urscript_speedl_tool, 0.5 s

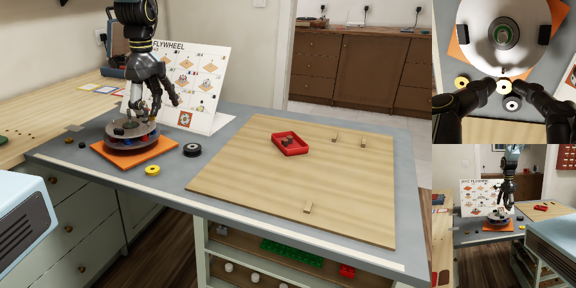R -200 347 837, -1 100 0, 37 1 93, 21, tips 0 -23 175, 30 103 172, 0 21 178, -30 103 172. Camera 474, -1 48 88, 100 2 0

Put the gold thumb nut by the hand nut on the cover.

speedl(in_tool([0.015, -0.001, 0.013, 0.00, 0.00, 0.00]), a=5)
rq_move(245)
set_thumb([0.000, 0.000, 0.000])
set_index([0.000, 0.000, 0.000])
set_middle([0.000, 0.000, 0.000])
set_ring([0.000, 0.000, 0.000])
